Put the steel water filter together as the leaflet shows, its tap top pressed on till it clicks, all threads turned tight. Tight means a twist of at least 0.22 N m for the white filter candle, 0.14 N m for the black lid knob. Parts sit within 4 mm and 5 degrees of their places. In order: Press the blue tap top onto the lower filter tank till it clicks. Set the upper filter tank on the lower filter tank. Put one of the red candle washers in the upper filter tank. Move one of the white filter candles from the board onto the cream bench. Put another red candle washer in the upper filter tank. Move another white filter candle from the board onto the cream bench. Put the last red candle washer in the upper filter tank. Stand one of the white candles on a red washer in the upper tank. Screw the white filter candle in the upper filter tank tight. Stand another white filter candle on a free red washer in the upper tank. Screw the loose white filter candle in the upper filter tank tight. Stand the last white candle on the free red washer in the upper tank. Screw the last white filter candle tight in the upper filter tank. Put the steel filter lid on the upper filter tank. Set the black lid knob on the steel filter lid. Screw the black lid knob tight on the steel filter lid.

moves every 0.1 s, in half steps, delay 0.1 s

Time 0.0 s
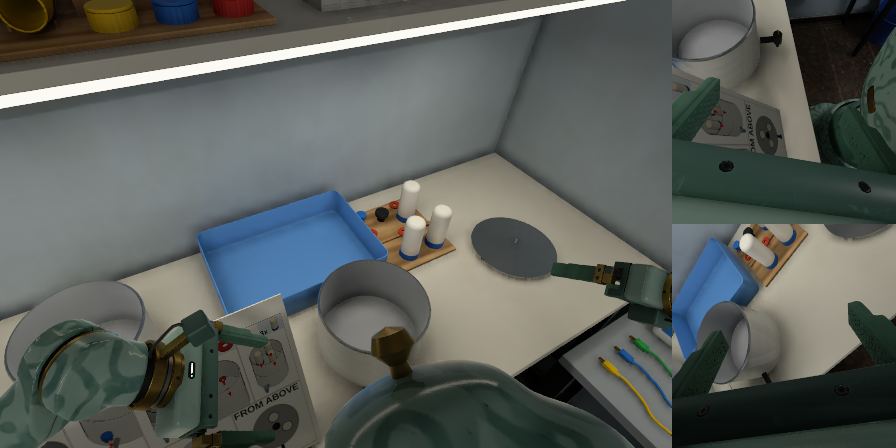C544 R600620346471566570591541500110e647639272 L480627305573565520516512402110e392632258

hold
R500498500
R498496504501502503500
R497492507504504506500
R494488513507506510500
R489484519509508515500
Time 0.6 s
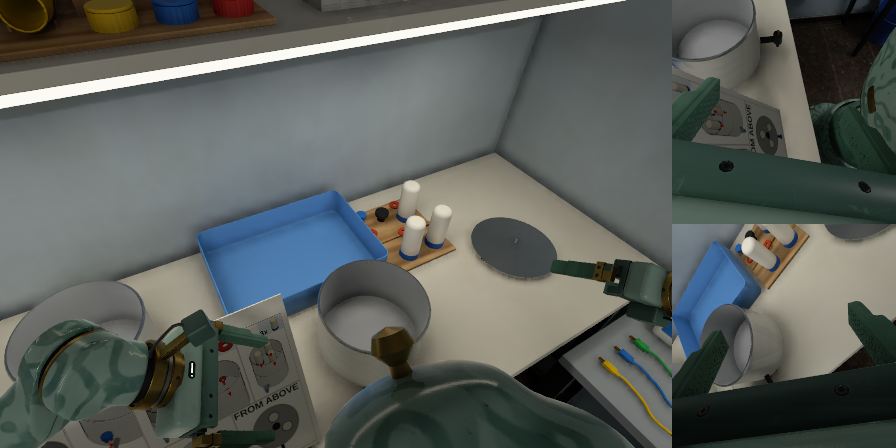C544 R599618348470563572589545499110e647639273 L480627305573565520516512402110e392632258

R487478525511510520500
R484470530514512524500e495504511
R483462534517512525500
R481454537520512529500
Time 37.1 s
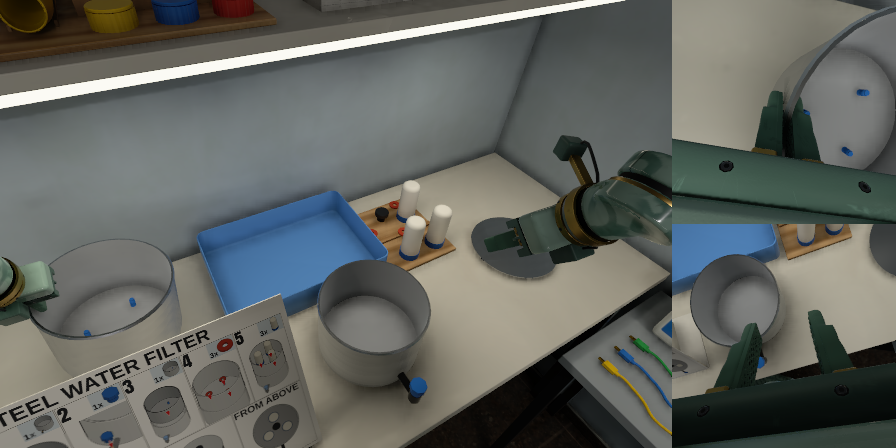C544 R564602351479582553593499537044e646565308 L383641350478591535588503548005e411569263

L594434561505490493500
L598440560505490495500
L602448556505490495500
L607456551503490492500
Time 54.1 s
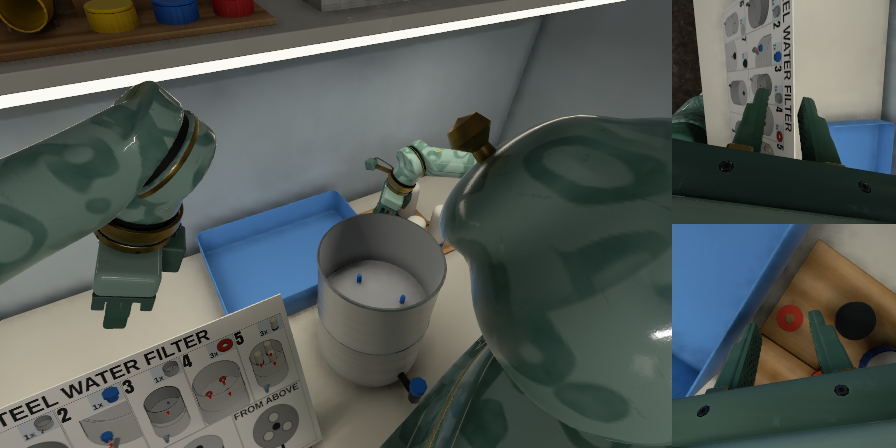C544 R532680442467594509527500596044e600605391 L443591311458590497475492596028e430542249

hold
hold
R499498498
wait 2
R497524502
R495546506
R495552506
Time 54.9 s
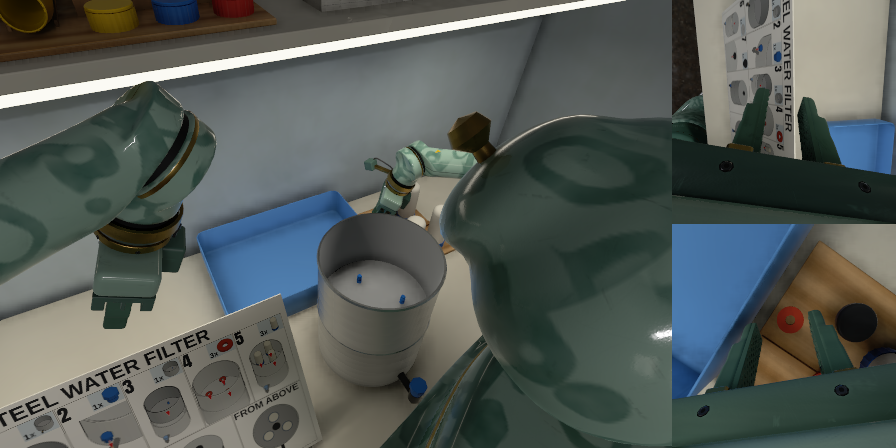C544 R531683442467594509527500596044e597607391 L443590310458590497475492596028e430542249

R497544502
R500534500
R502526499
R500514500
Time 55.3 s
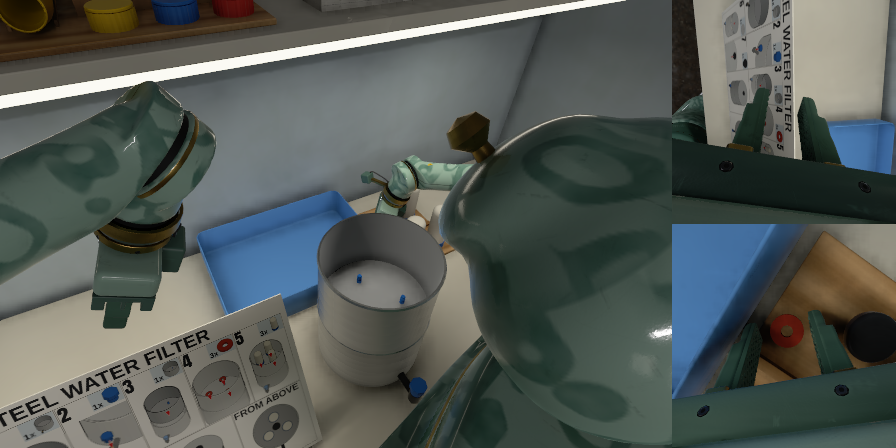C544 R531692443467594509527500596044e594612390 L443590310458590497475492596028e430542249

hold
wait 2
R502500499
hold
hold
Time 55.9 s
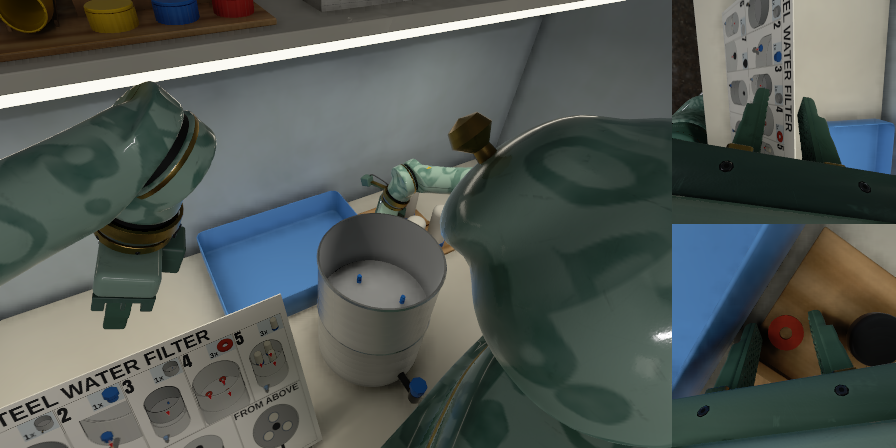C544 R531693443467594509527500596044e594612390 L443591310458591497475492596028e430542249

R500500500500502500484
hold
hold
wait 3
R502472499
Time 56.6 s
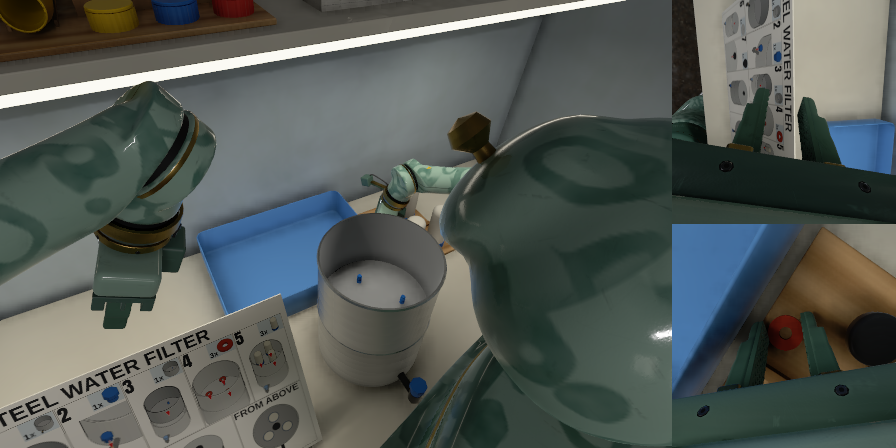C544 R530693443467594510528500596031e594612390 L443590310458590497475492596028e430542249

R503440498
R512410496
R518392494
R514382495
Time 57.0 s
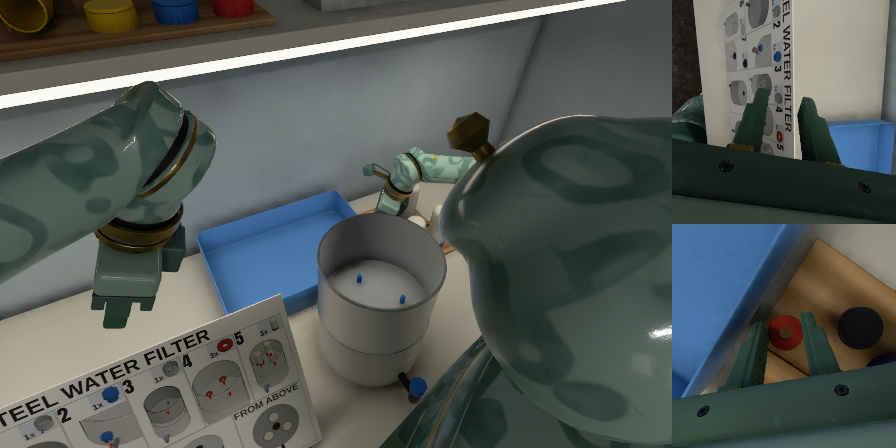C544 R532679443467594510528499596031e602603391 L443591311458591497475492596028e430542249

R505378496
R497378490
R494382479499502498500
R492392456499506498500
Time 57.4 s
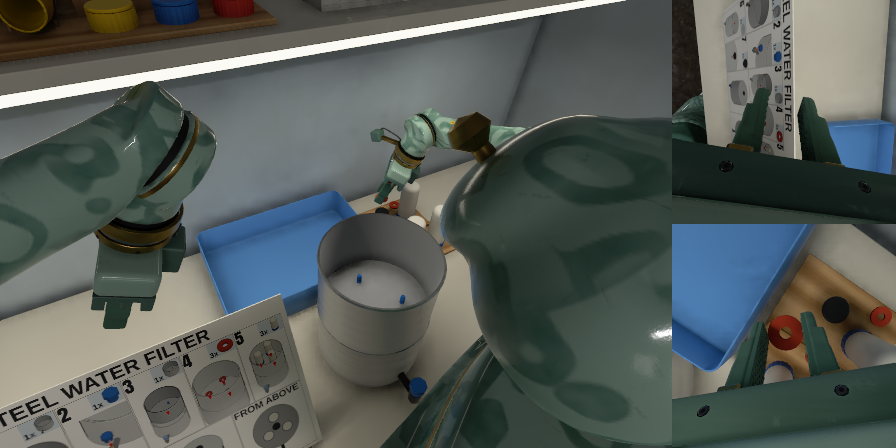C544 R533653441467594510528499596031e608592391 L443591311458591497475492596028e430542249

R488402434499508498500
R483418415497510500500
R478432401497512500500
R476444395499514498500
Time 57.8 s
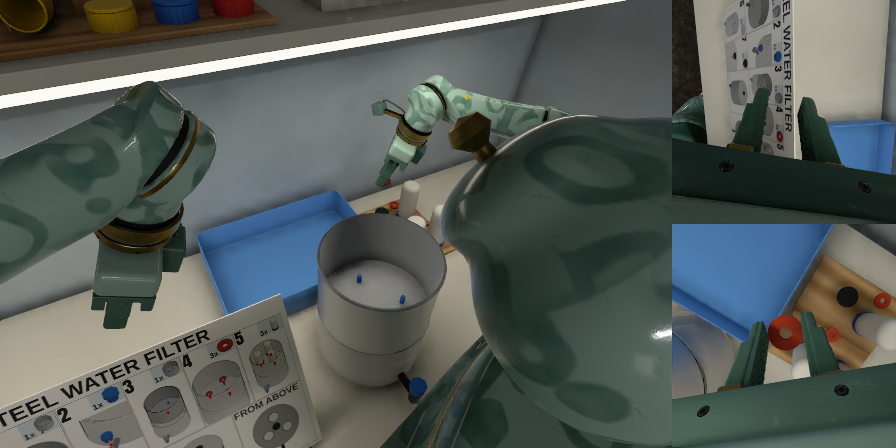C544 R530634426468594512535500594031e613587390 L443591310458591497475492596028e430542249

R475448391499514498500
R475450388498514501500
R476452390498514501500
R476452390497514500500
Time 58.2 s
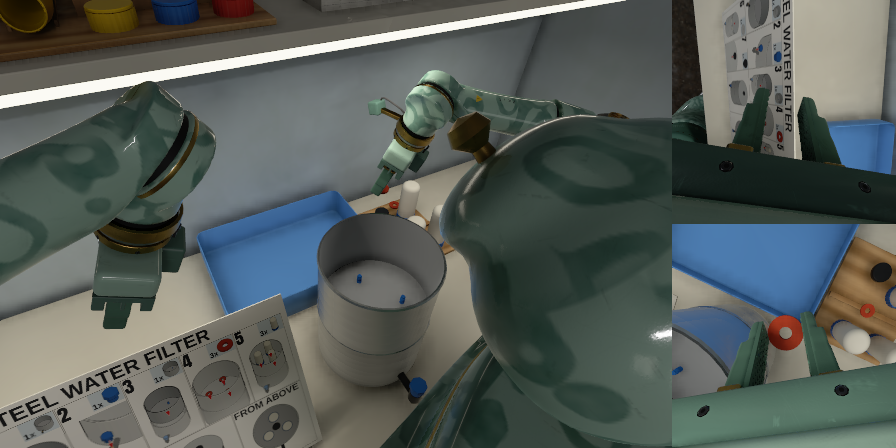C544 R524623403470594516545500589031e611583391 L443591310458590497475492596028e430542249

R475456391499514498500e454472515
R475474388500514500500
R476502390500514500500
R481550416498510501500
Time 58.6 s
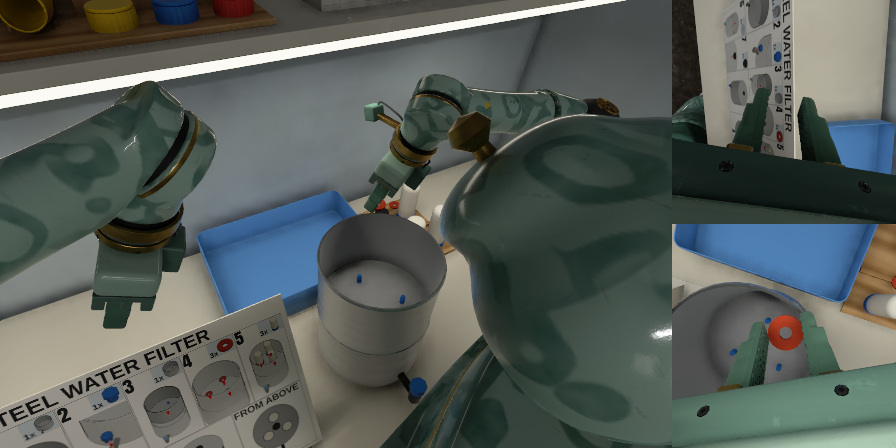C544 R519616380471594519554500584031e599579394 L443591310458590497475492596028e430542249

R487590447497506500500
R495610474
R500608490
R500586497
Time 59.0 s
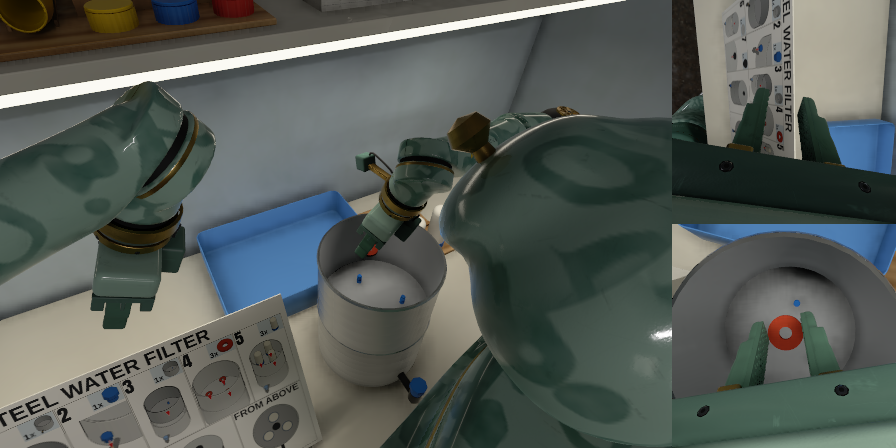C544 R516635370473594519558500581031e594590394 L443591311458591497475492596028e430542249

R502562499
R502532499
hold
R500500500
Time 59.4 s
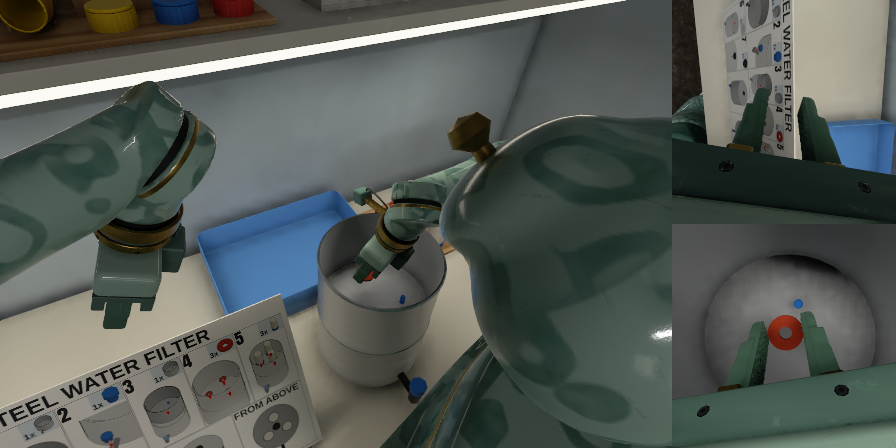C544 R516646370473594519558500582031e595594394 L443590311458591497475492596028e430542249

hold
R500500503
R493510520
R487520535
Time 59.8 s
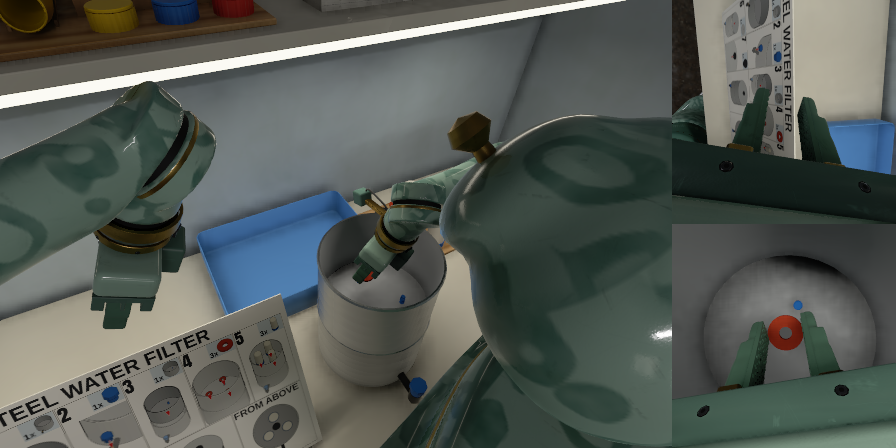C544 R516647372473594519558500582031e595595394 L443590310458591497475492596028e430542249

R490528530
R495530516
R498526507501502502500
R498524501
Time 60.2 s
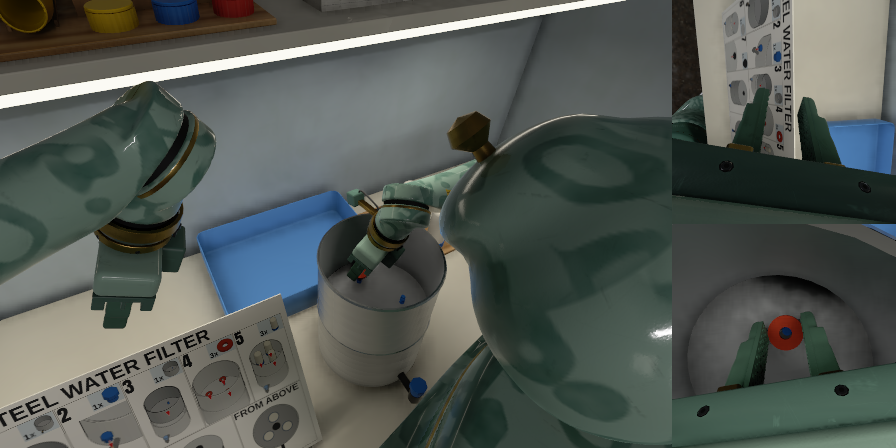C544 R514654377473594520558500581031e596598393 L443591310458591497475492596028e430542249

R502522499
R502520499
R500516500
R500510500498498501507
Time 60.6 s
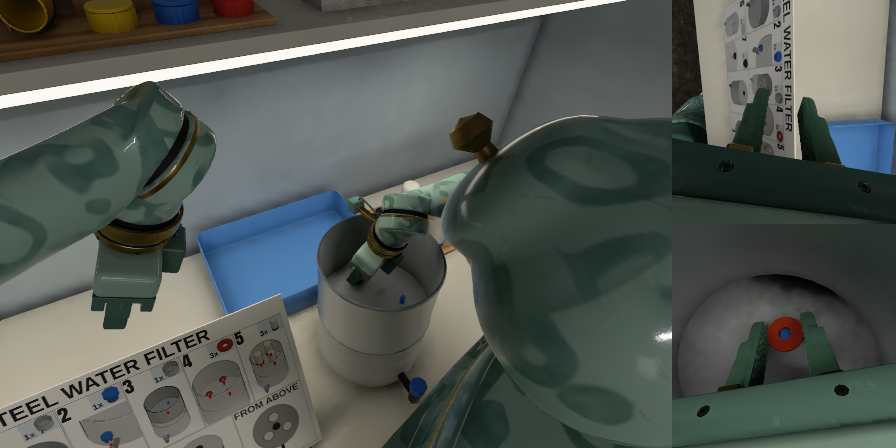C544 R514656377472594520559500581031e596599393 L443590310458590497475492596028e430542249

hold
R500510500499500498500
hold
hold
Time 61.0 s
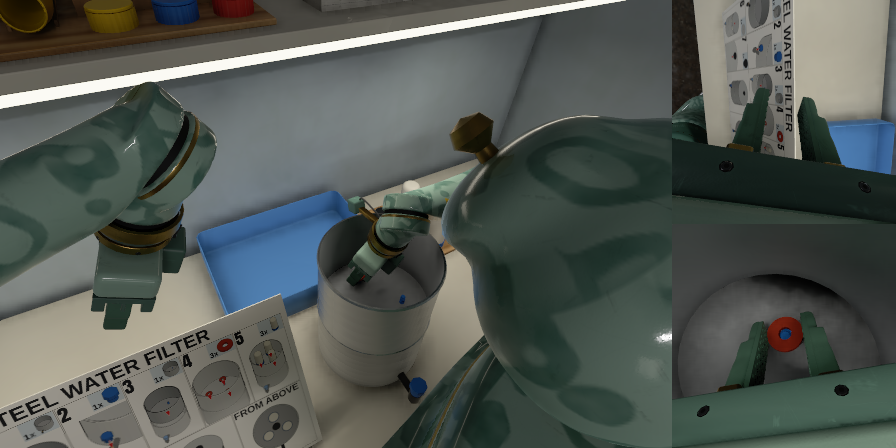C544 R514657377472594520558500581031e596599393 L443590310458590497475492596028e430542249

R500502500
R500496500
R500488500
R500484500
R500488500
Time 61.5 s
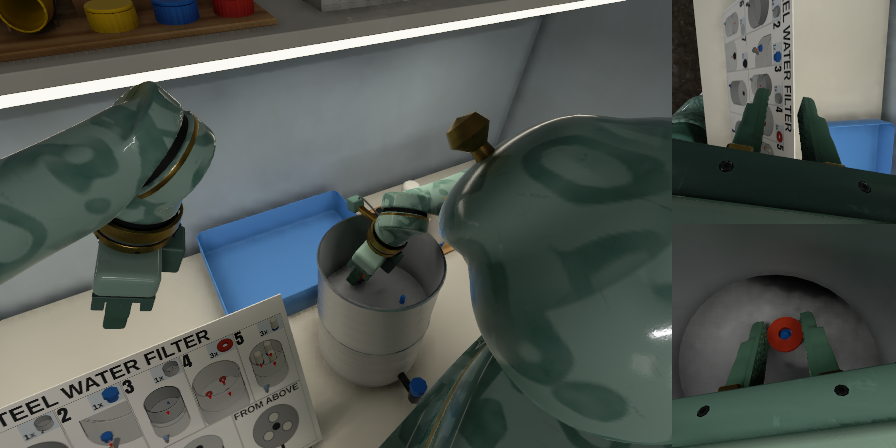C544 R514655377472594519558500581031e596598393 L443591311458591497475492596028e430542249

hold
hold
L500500500
R500498497
R502486493
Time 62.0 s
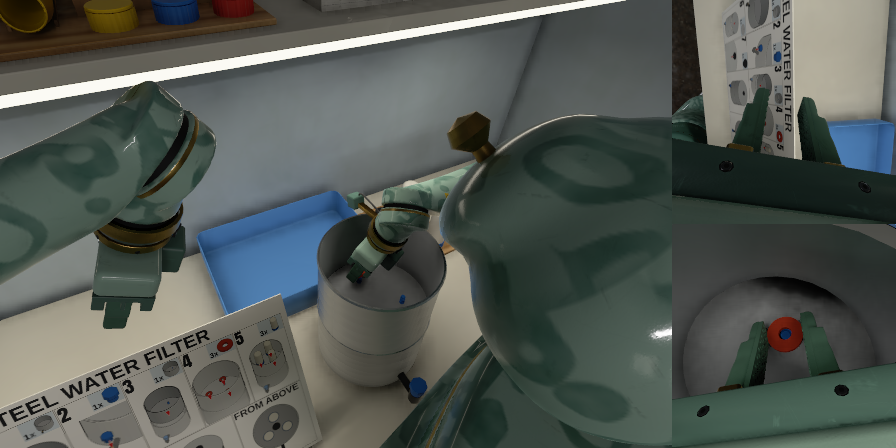C544 R514654377472594519558500581031e596598393 L443591311458591497475492596028e430542249

R506476488
R513482478
R516496468
R513512470e496500501
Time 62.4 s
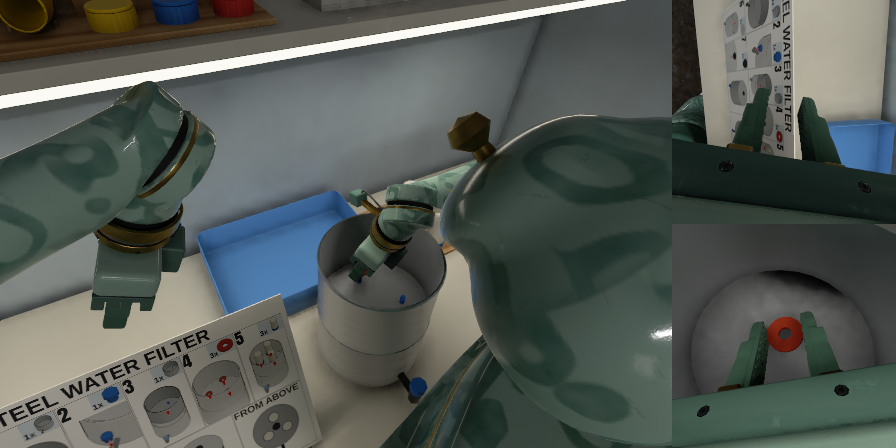C544 R516651373472594520558500581031e596597393 L443591311458591497475492596028e430542249

R509522478
R504526489
R502524496
R500518500
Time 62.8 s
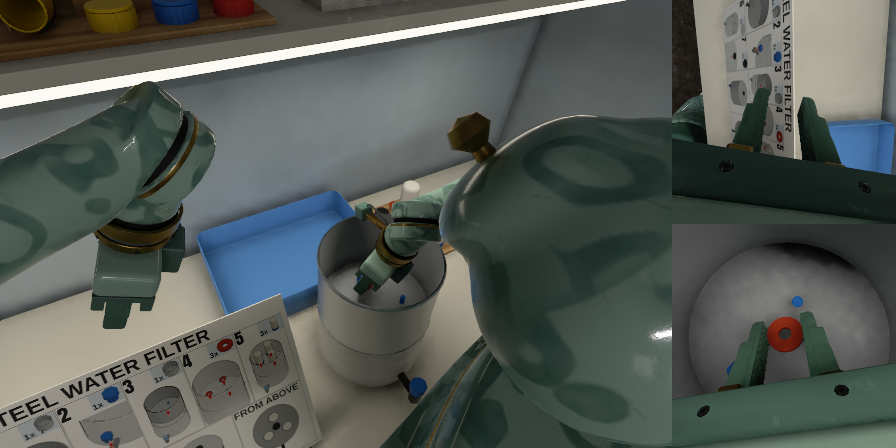C544 R517656369472594520558500581031e596599393 L443591311458591497475492596028e430542249

R500514500
R502512499
R500510500
hold
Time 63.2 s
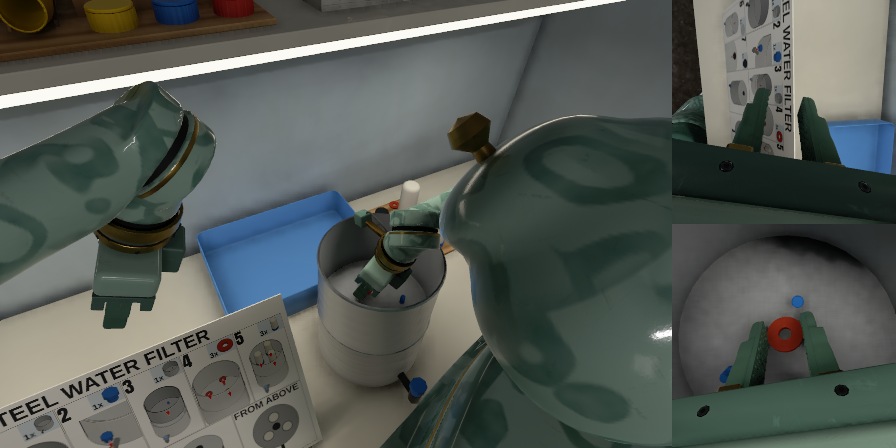C544 R517658369472594520558500581031e596600393 L443590311458590497475492596028e430542249

hold
hold
R500500500
hold
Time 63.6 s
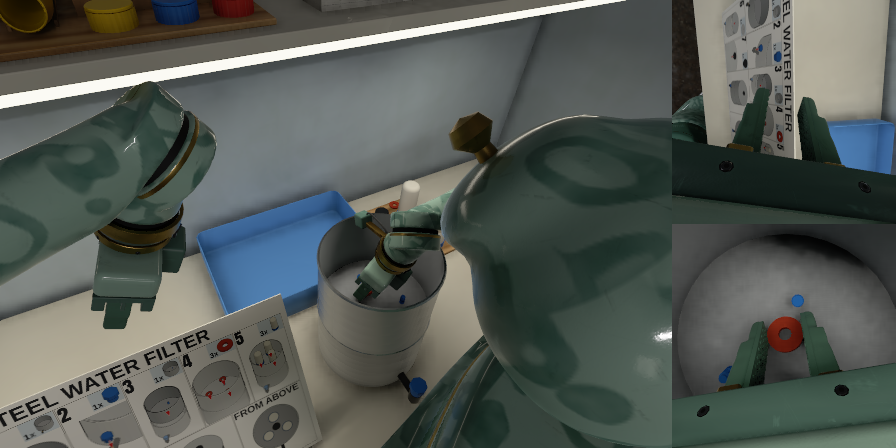C544 R517659369472594520558500581031e596600393 L443591311458591497475492596028e430542249

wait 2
R500500500500500500510
R500500500500500500508
hold
R500498500
